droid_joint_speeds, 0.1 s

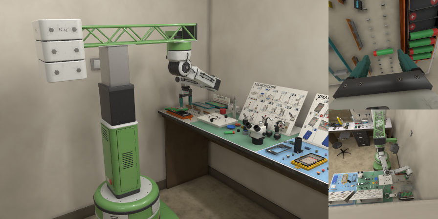R joints -7 65 -91 99 65 -93 14, 667 420 54, 0 0 -100, -100 -2 0, 79. Torso joints 399. Base. Camera -643 -1448 671, 49 83 -28, 86 -51 -3

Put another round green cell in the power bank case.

[0.00, -0.08, -0.07, -0.07, -0.09, 0.08, -0.04, 0.16, 0.000, 0.000, 0.000, 0.00]
